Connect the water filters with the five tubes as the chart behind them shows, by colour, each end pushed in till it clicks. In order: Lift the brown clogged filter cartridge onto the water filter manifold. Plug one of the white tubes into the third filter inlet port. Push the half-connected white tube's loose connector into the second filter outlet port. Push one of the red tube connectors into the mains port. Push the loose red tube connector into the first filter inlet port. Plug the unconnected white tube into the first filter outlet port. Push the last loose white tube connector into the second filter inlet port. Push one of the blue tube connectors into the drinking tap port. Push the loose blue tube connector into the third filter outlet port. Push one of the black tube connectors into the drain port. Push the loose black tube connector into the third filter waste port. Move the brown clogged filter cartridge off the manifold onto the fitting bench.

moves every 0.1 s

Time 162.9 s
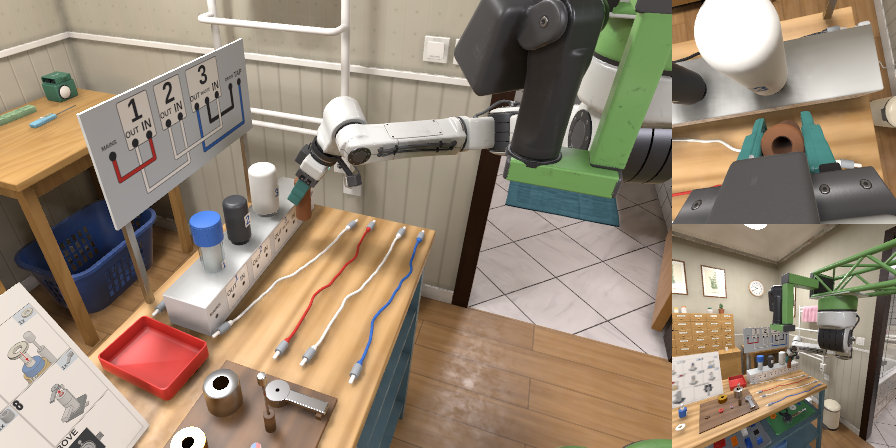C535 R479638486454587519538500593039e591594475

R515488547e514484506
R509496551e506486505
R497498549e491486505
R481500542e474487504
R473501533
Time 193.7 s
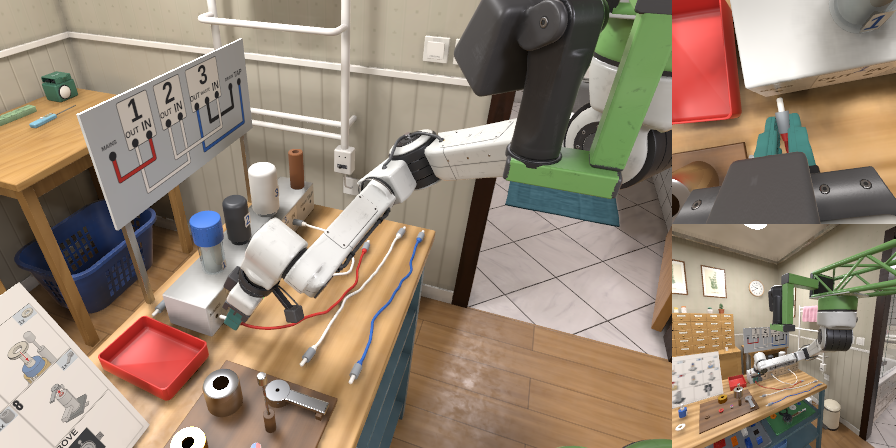C535 R450663410458589517539500592014e540601454

R494501503
R494501503
R493501503501500501500
R492500504
R495499503
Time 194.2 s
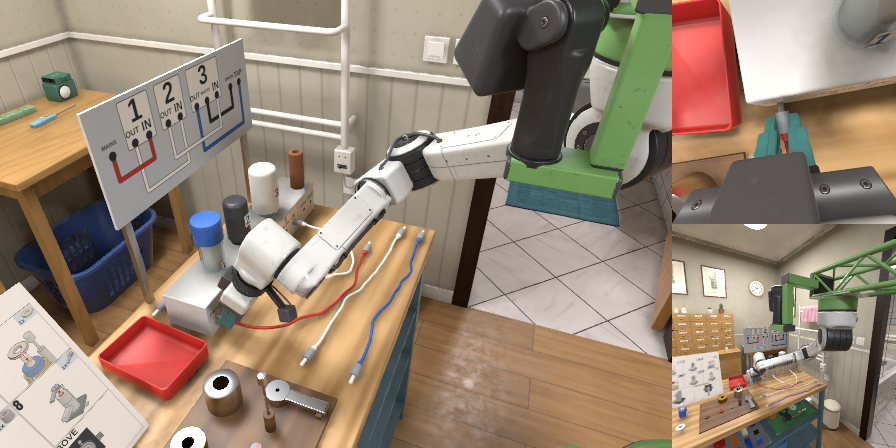C535 R448664411458589518539500592014e539601453

hold
hold
R493498504
R490498505500500501500
R488497506
R487497508501501502500e495495499
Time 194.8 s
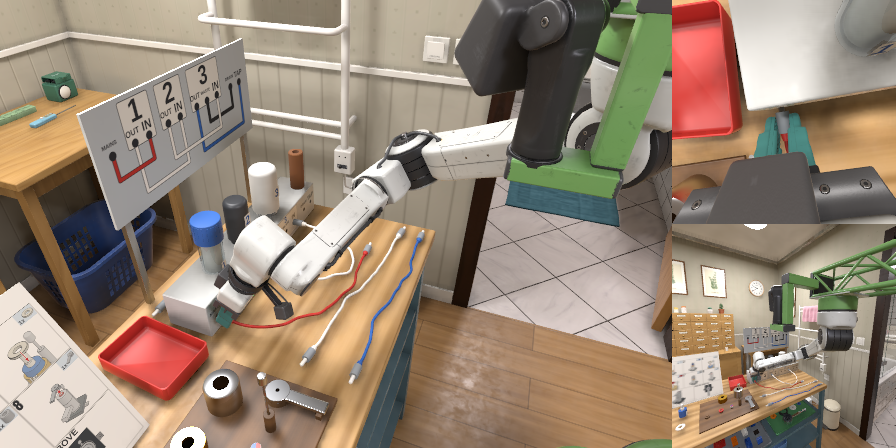C535 R446663412459590517538500592014e538600453

R486497509502501504500
R486497509
R488497508
hold
hold
R495497504501500502500
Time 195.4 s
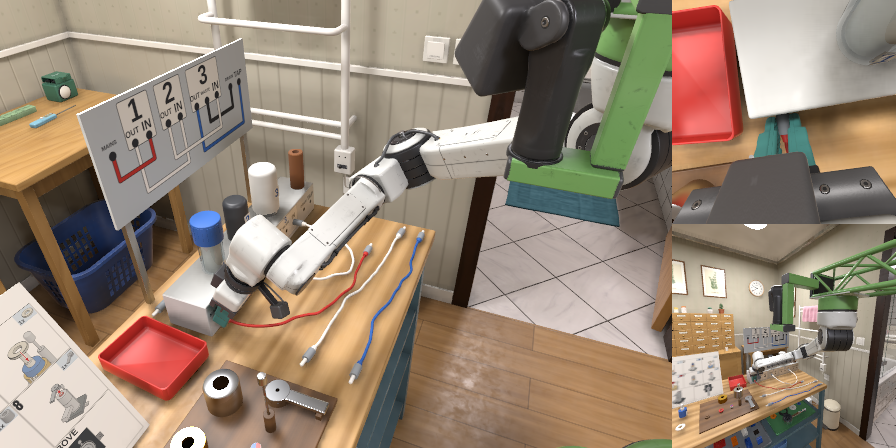C535 R445664412459590517539500592014e537599452

R499498501500500500500
R500498500
R500498500
hold
hold
R500498500500500501524
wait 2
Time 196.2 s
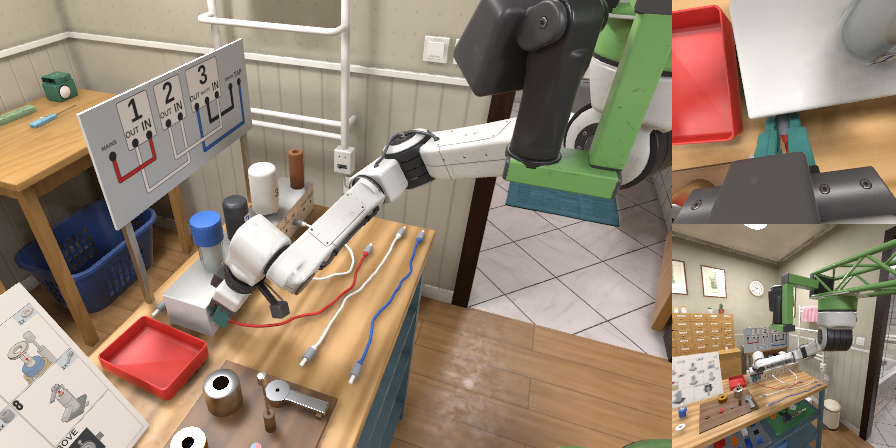C535 R445663412459590517539500592018e537600452

R500498500500500500500
hold
hold
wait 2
R502496500
R506490500500501500500
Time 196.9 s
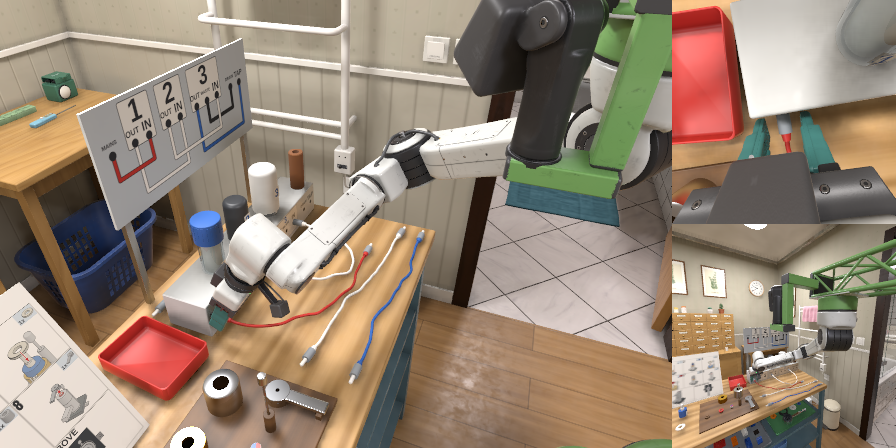C535 R445663412460590517539500592038e537599453

R515484506500506500500e509495510
R529482516499514501500e519499515
R540486528499521501500e530506518
R547494536499526501500e537513517
R550499541499529501500e541515515
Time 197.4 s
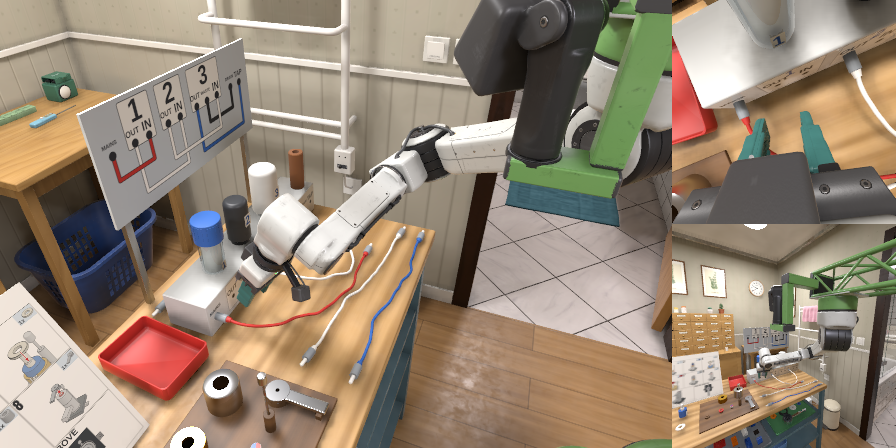C535 R461656423464590526562502578038e549601460

R551502543499530501500e543516512
R551502543500531501500e543516509
R551503542500531501500e543516506
R552503542500530501500e544515503
R552504543500530501500e544515501
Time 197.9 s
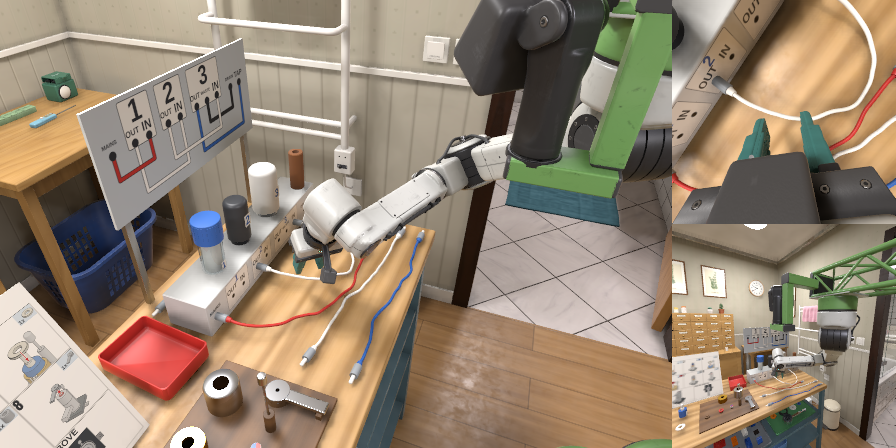C535 R487657444480589541594505535038e572609464

R552505542501531501500e543514499
R551504541501530501500e542512497
R548504537501528501500e537504499
R541504532500524500500e529491507
R531503524500518500500e520484511
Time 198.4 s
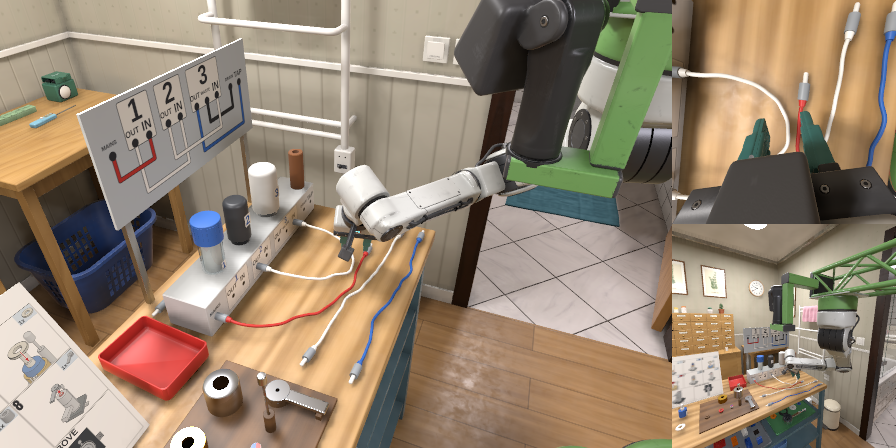C535 R513659464501589546599507485038e593612465

R521501516501512500500e513486509
R512501508501507500500e506491505
R504500504500503500500
hold
hold
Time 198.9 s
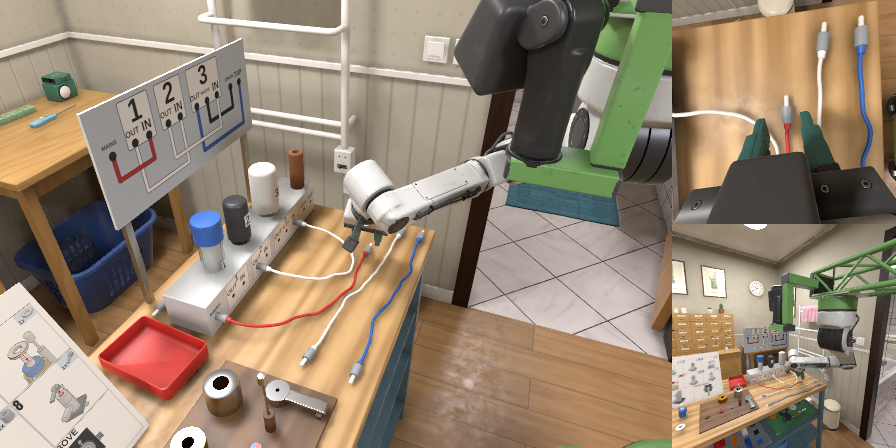C535 R518659469506588546596508473038e596607468

hold
R500506500499500497500
R499513500498500495500
R499520502498500495500
R500522504499500496500
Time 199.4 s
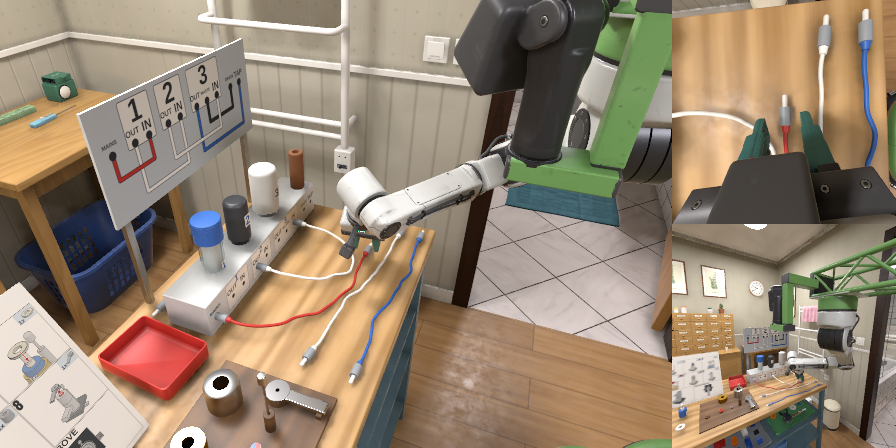C535 R518666470511589544596501473038e594609467

R501519504
R501513502e499501500
R501507501
R500502501
hold
hold
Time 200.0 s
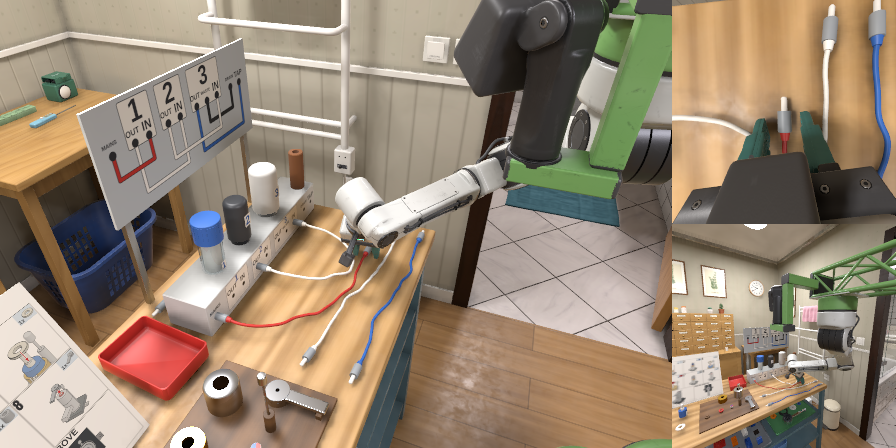C535 R518671471512589544596500473038e593610466

R500499500500500500462
hold
hold
hold
hold
hold
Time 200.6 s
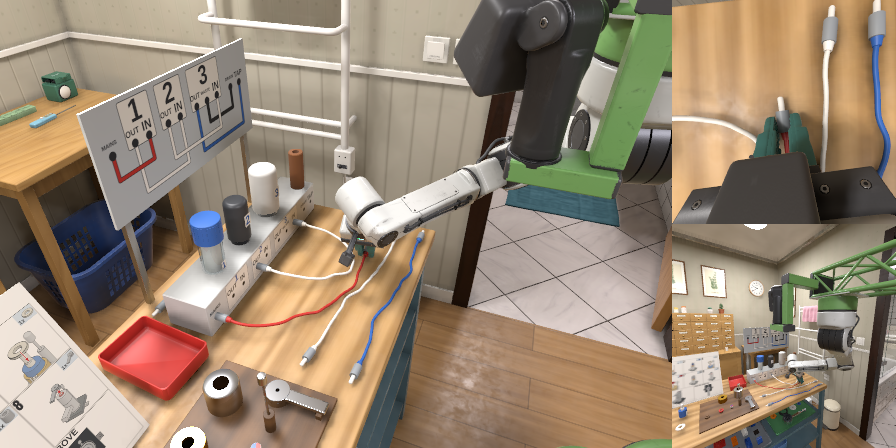C535 R518670471512589544596500473015e593610466

hold
hold
R500497499
R499491499500499500500
R493484495500495500500
R484480489500487500500
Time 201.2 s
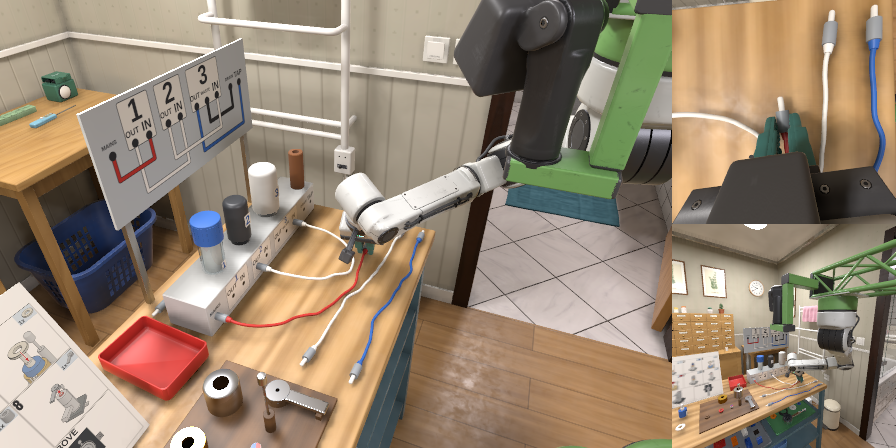C535 R517667470511589544597500476014e593609467

R476483482500480500500e484486508
R470489478500476500500e479484508
R466494475500474500500
R465495474500473500500
R465495474499472500500
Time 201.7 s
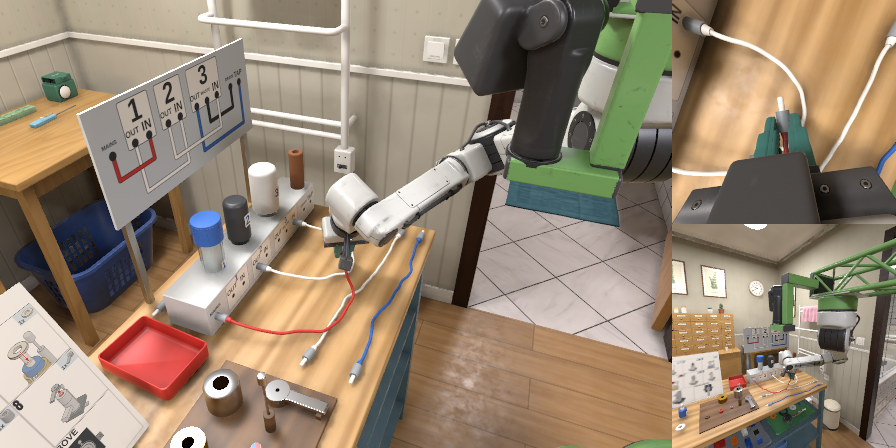C535 R502661458492589545598499518014e582602470

R465496474499472500500e478486504
R466497474499473500500e477485503
R466497473500473500500e477486502
R466497473500473501500e478488500
R466498473499473501500e478487500
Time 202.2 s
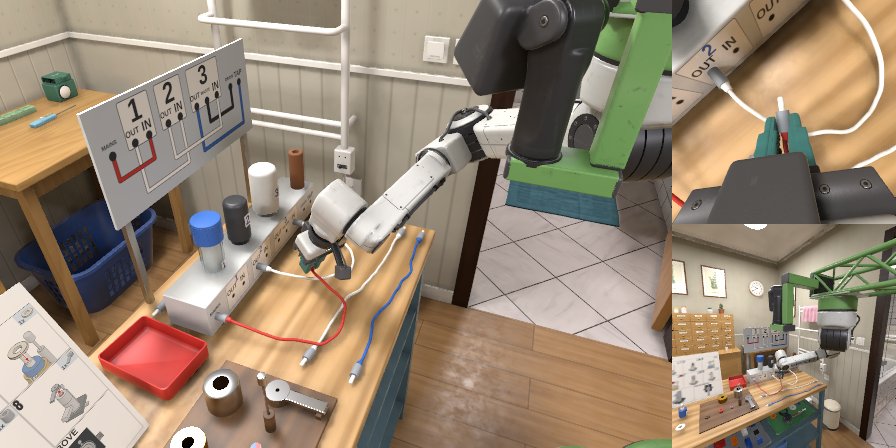C535 R483660445472589536578499563014e570595471

R467498473499473500500
R467498473500473500500
R468501477500476500500
R469506484499482500500
R474507493499488500500e483494495
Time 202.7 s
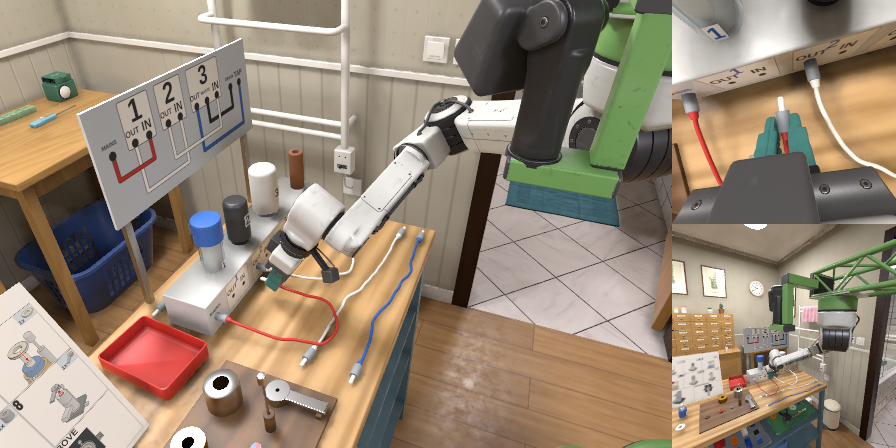C535 R466661433460589520543499590014e558590469

R482507499
R491504502500498501500
R497502500
hold
hold
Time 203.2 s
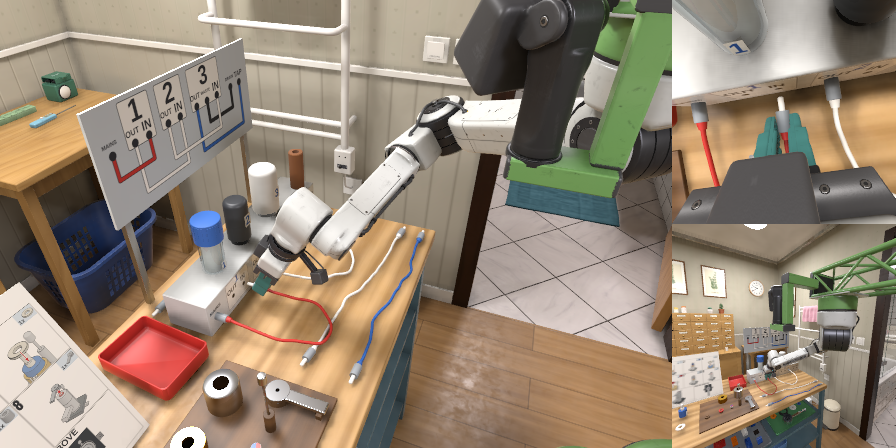C535 R461663433458589517538500592014e555590468

R497500501500499500500
R494500503500498500500
R493501503500498500500
R494501503
R493501503
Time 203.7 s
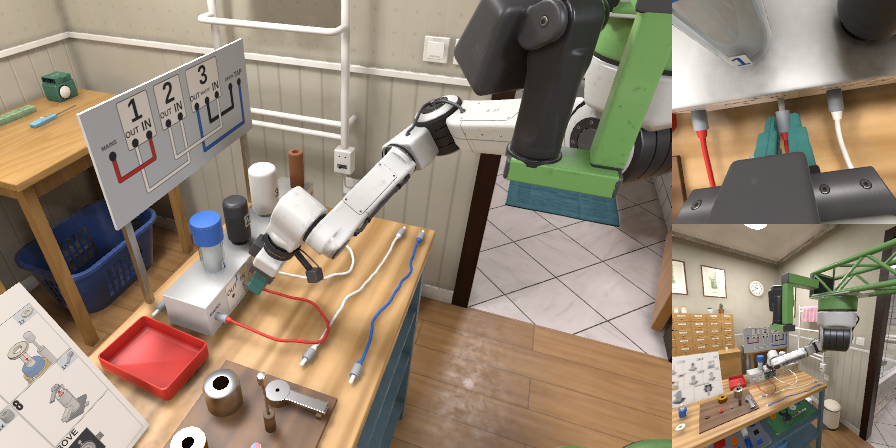C535 R458663434458589516536500593014e553590468

R492499504501500501500
hold
hold
hold
R494498503
R491498504500501500500
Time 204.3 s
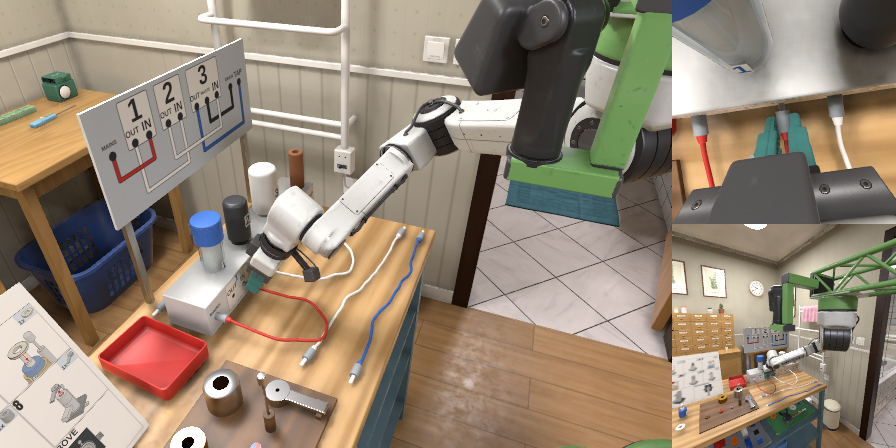C535 R457663434458589516536500593014e552590467

R489498506501501501500
R487498507501500503500
R486498508502500504500
R486497508e496500498
R488497507e497499499
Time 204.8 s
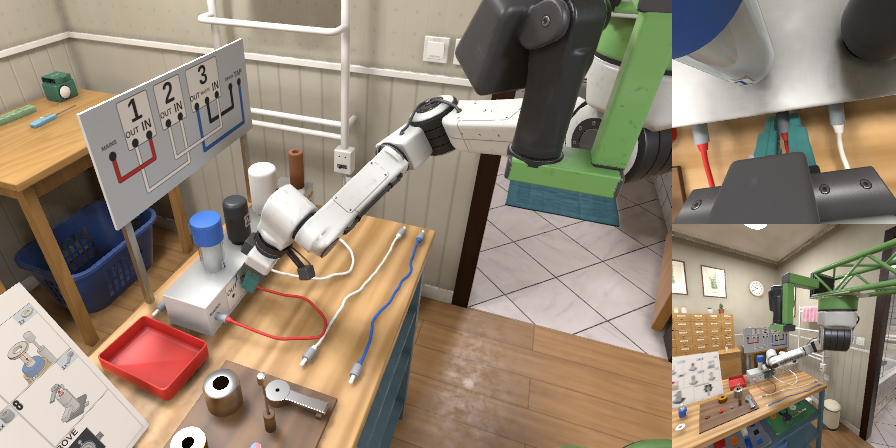C535 R455663435460590517537499593014e550589467

Re498500499
R489497507502500505500
hold
hold
R494498503500500502500
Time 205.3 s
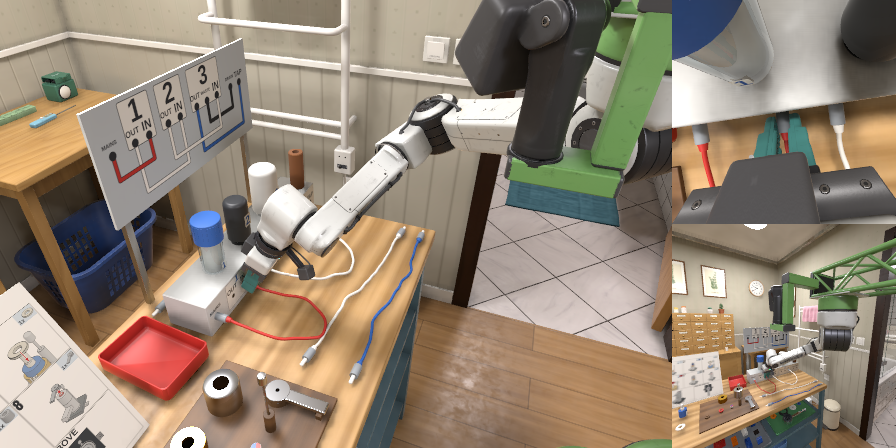C535 R455663435459590517537499593014e550588467

R499499500499500500500
R500499499
hold
hold
R500499500500499500524
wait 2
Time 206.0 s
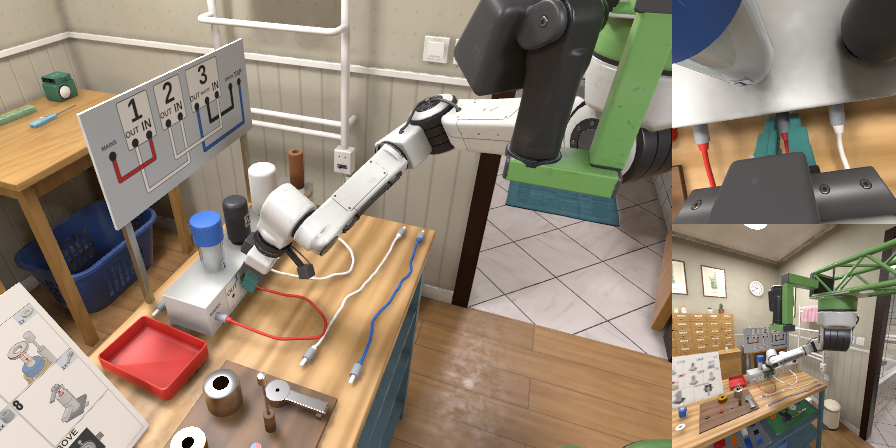C535 R455663435460590516536500593014e550588467

hold
hold
hold
hold
hold
R502496499
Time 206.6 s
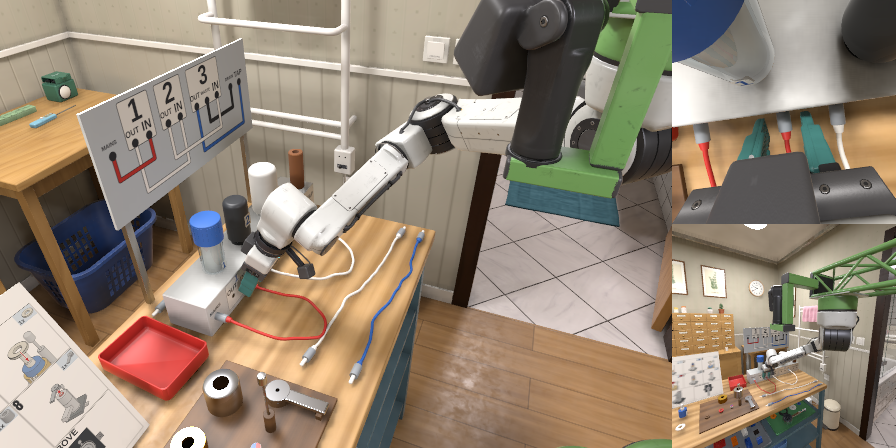C535 R455663435460590515536500593038e550588467

R504490497
R510485492500495500500e505487507
R516482485500486500500
R521485479500478501500
R522494475500473501500
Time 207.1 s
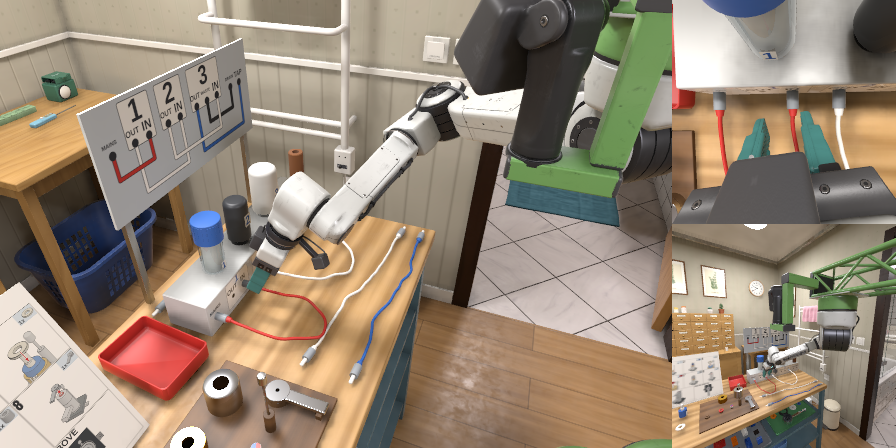C535 R461656429457590508519500598038e555582471

R521500474500471500500e511484509
R520501474500471500500e507483507
R521502473500471500500e505483506
R522503473500471500500e503482505
R523503474500470500500e500479504
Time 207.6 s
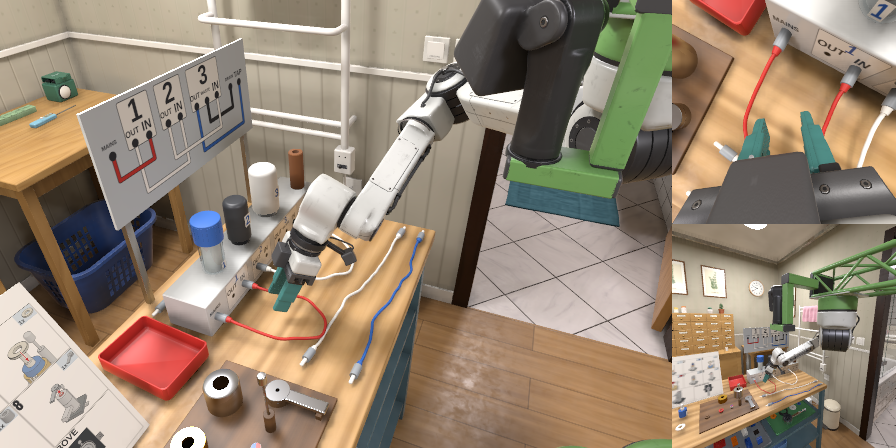C535 R472657415458590486467499594038e559574474

R523503474499470500500e496477502
R523504474499471500500e490476499
R522504475499472501500e485475496
R521504477499473501500e482475494
R518503481500477500500
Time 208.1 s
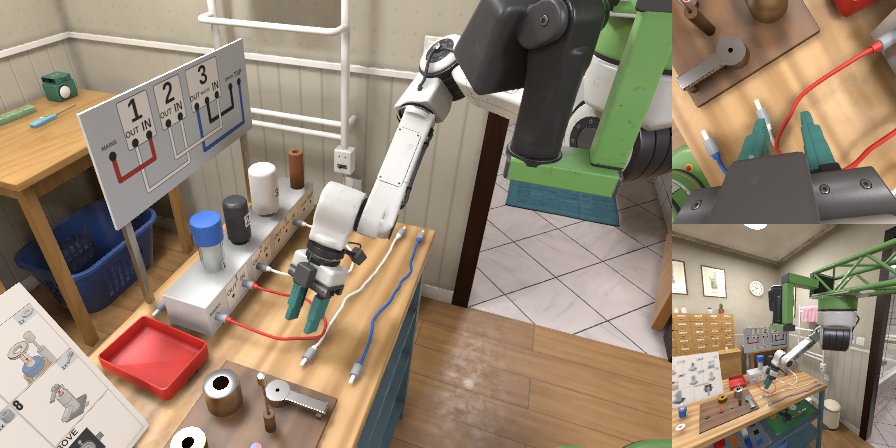C535 R484659402470589466424499565038e554562474

R514502486500483500500
R510501490500489500500e492492497
R505501495500494500500e497499499
R502500497500497499500e498500500
Re498499499
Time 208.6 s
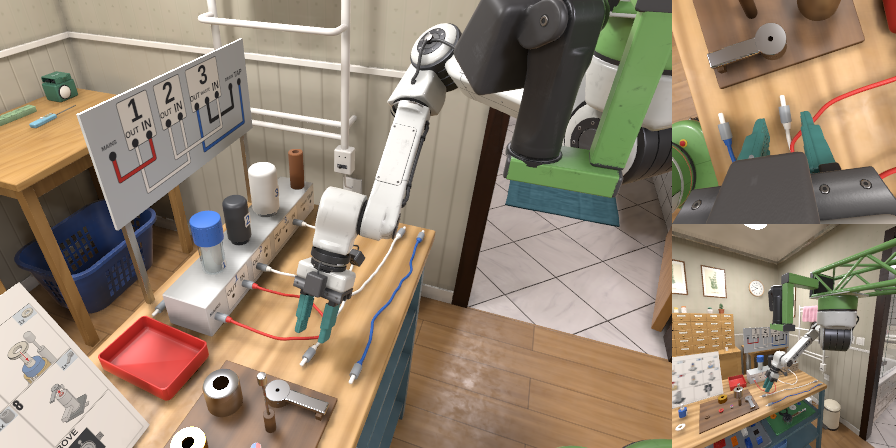C535 R488660398477589461413500550038e550558472

hold
hold
R500507501500501500500
R499513500
R499519499500501500500
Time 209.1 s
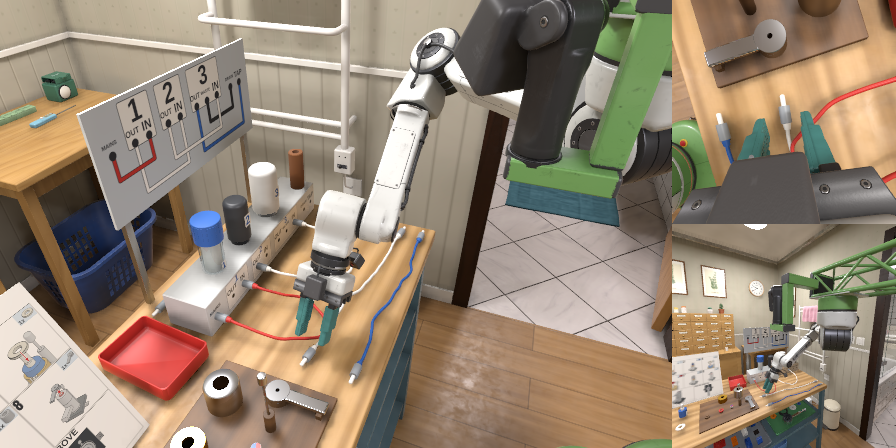C535 R488663397477589461413500550038e549561472

R498521497500501500500
R499519497
R498513497
R499506498
hold
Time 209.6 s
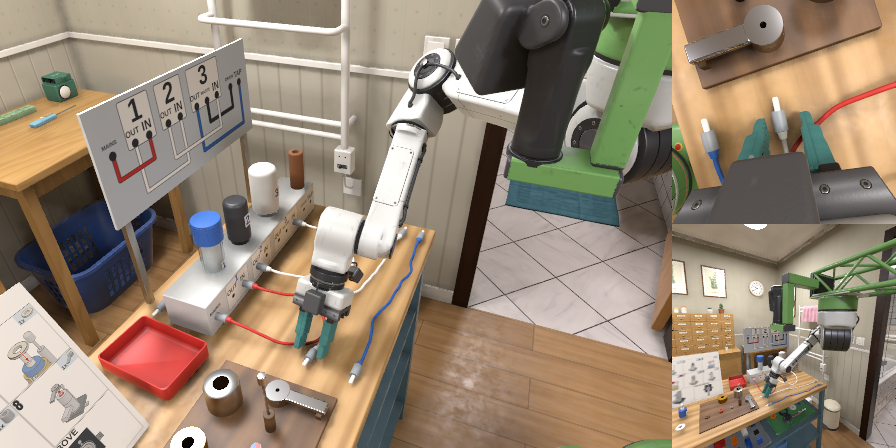C535 R487670397476589461414499551038e549569471

hold
R500499499
R501493500
R502483501
R503476503e500473502
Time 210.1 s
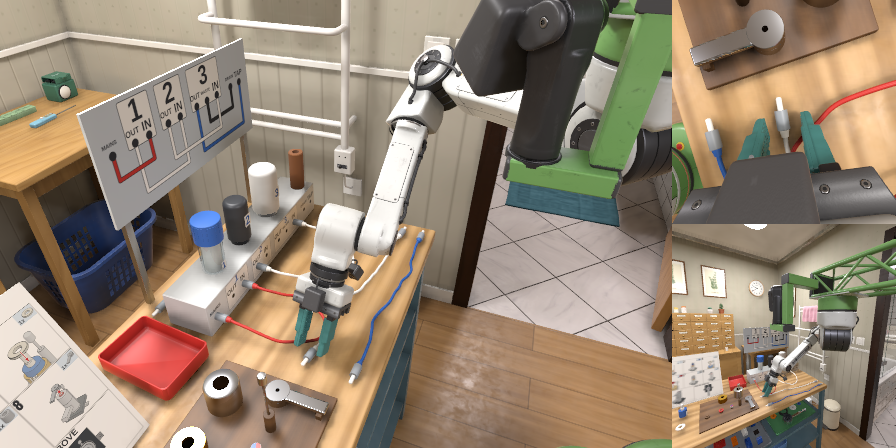C535 R487667397477589461414500551038e550566472

R502480503
R501487502
R500493501
hold
hold
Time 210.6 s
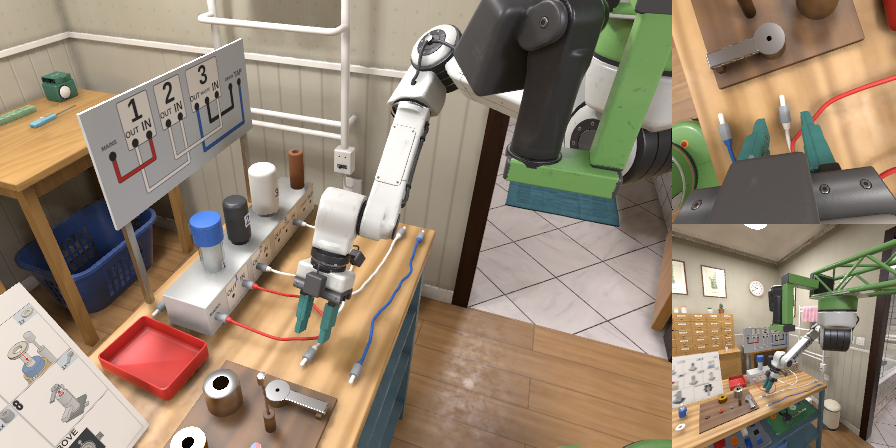C535 R488660398477589461414500551038e550559472

hold
R497503493
R494507487500501500500
R493513486
R494517491
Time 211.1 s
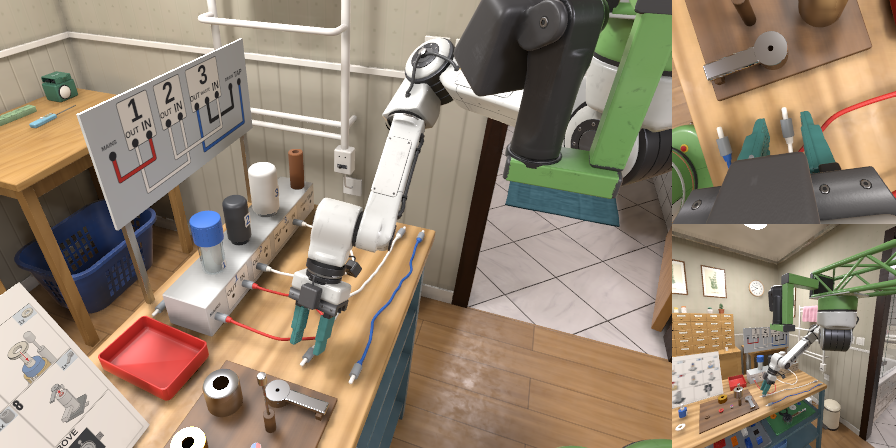C535 R486664393477589461414500552038e547564471

R496518494
R498516497
R502511502
R505506508
R506502510
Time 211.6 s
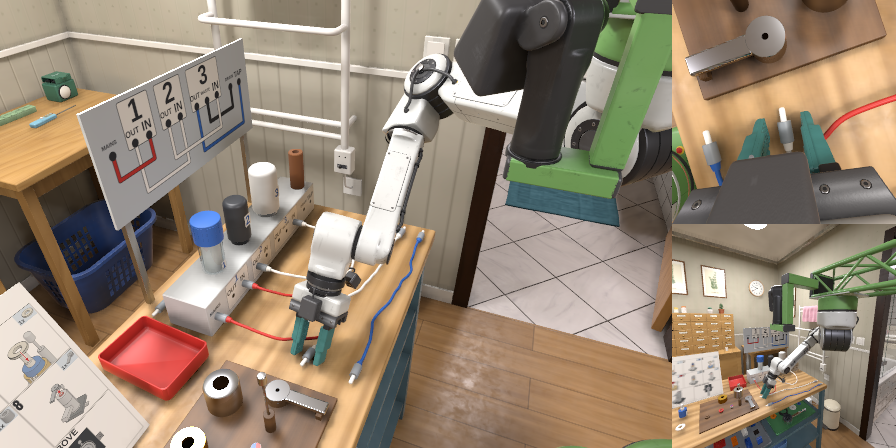C535 R486670394477589461414500552038e547571470

R506501509
hold
R501500502
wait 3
R500499500500500500462
hold
hold
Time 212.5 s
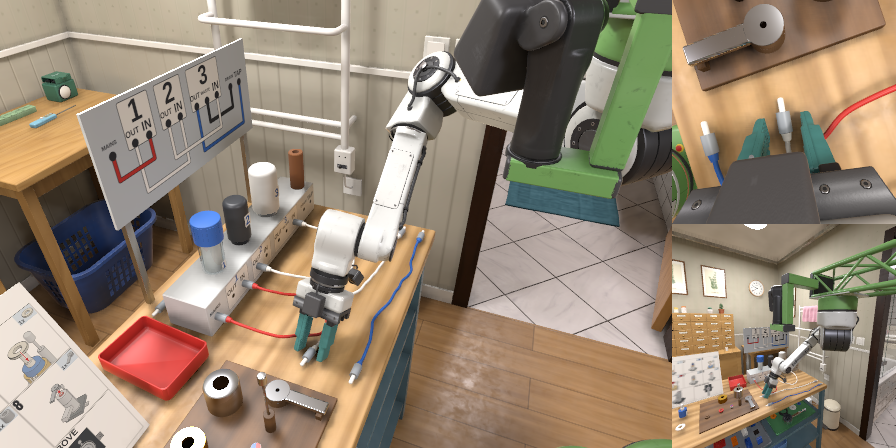C535 R487671396477589461414500552038e549570471

hold
hold
hold
hold
hold
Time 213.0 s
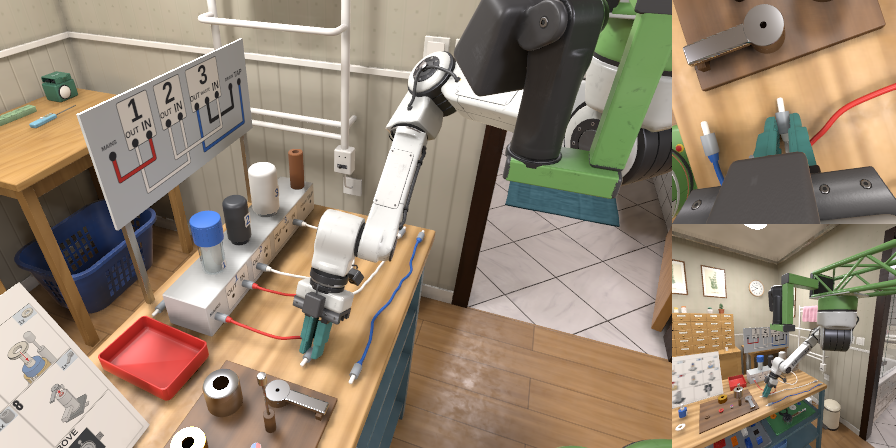C535 R487671396477589461414500552014e549570471

hold
hold
R501496500
R502489500
R505478499
R509465497500502500500e508474506
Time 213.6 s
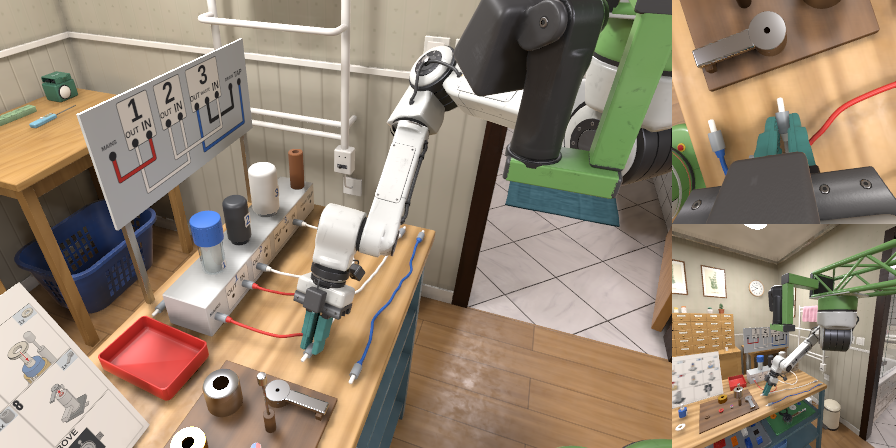C535 R488666396476589461414500552014e550567472

R504466501500509500500e514482508
R488479511500519500500
R476492519499526500500
R473498522500529500500
R475501522500529500500
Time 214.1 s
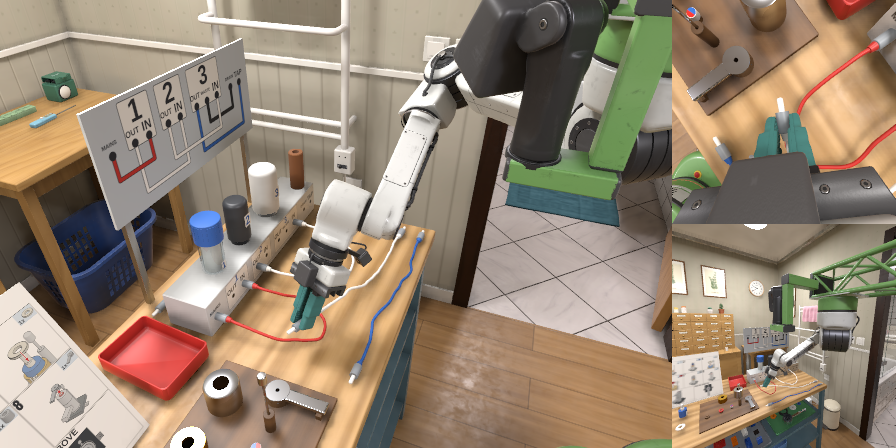C535 R482656402465589471437500577014e558570475

R476502520500529500500
R478502520500529500500
R480502519501529500500e499528492
R481502518501530500500e495524491
R482502517501530501500e492523489
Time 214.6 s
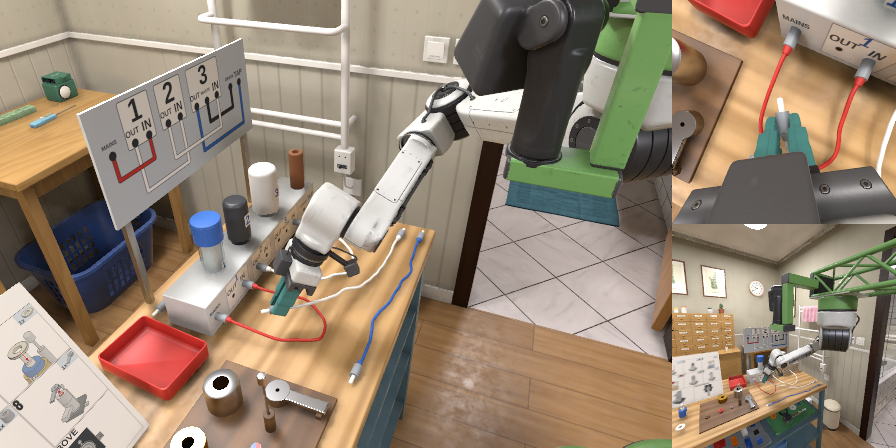C535 R471657413456589493485500599014e559585472

R483503516500529501500e491523488
R484503516500528500500e488520487
R483505516500526500500e485517486
R480508516500522500500
R481510513500515500500
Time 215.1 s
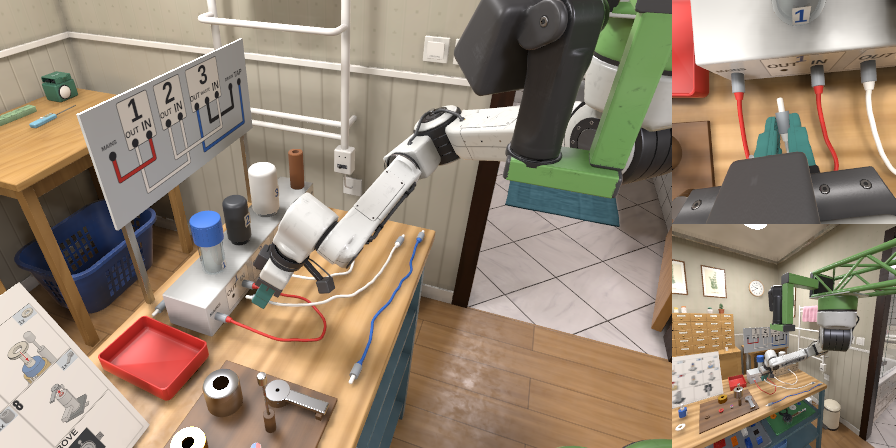C535 R461660421457589514533500595014e552595465

R485509508500507500500
R491506505
hold
R499500500
hold
